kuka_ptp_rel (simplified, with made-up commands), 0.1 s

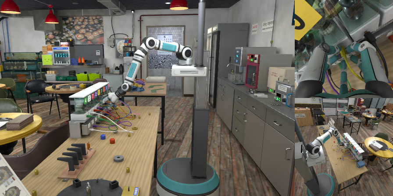R joints -32 70 86 -134 33 -22, 727 299 968, 80 3 -60, -60 -2 -80, 34, tips 0 -25 147, 25 -9 144, 16 21 143, -15 20 143, -25 -8 144. Torso joints 919. Base. Camera 138 2084 1418, 12 -97 -21, -99 -12 -1

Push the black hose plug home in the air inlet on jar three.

GRIP(33.3)
SET_index({index_x 1.5, index_y -0.2, index_z 2.0})
SET_middle({middle_x 0.5, middle_y -0.1, middle_z 0.9})
SET_ring({ring_x -0.4, ring_y 0.9, ring_z 0.7})
SET_little({little_x 1.2, little_y -0.2, little_z 0.6})
SET_base({forward -0.3, left 0.0, turn_left 0.01})
